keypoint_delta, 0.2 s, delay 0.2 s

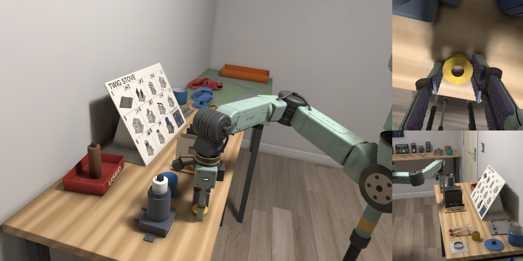R 62 494 590, 0 100 1, 5 -1 100, 41. Camera 514, 4 41 91, 100 -10 0

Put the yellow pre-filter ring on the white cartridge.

R500494500500500505500500496
